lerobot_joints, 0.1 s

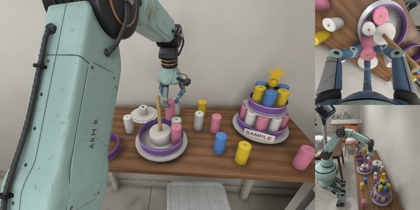R joints 15 23 84 3 65 -120, 505 -131 189, -1 1 -100, -23 97 2, 36, tips 0 -25 146, 22 13 146, -23 13 146. Torso joints 251. Base. Camera -82 -164 559, 83 12 -55, 10 -99 -7
{"j1.pos": 15.0, "j2.pos": 22.6, "j3.pos": 84.1, "j4.pos": 3.3, "j5.pos": 65.3, "j6.pos": -119.7, "grip.pos": 25, "thumb_x.pos": 0.0, "thumb_y.pos": -25.5, "thumb_z.pos": 145.9, "index_x.pos": 22.3, "index_y.pos": 12.7, "index_z.pos": 146.1, "middle_x.pos": -22.9, "middle_y.pos": 12.7, "middle_z.pos": 145.8, "t1.pos": 251.1, "forward.pos": 0.0, "left.pos": 0.0, "turn_left.pos": 0.0}

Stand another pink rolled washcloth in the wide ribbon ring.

{"j1.pos": 14.9, "j2.pos": 24.0, "j3.pos": 86.2, "j4.pos": 3.3, "j5.pos": 61.6, "j6.pos": -119.8, "grip.pos": 15, "thumb_x.pos": 0.0, "thumb_y.pos": -11.7, "thumb_z.pos": 140.1, "index_x.pos": 3.8, "index_y.pos": 2.5, "index_z.pos": 136.7, "middle_x.pos": -5.2, "middle_y.pos": 2.6, "middle_z.pos": 136.9, "t1.pos": 251.1, "forward.pos": -0.1, "left.pos": -0.1, "turn_left.pos": 0.0}
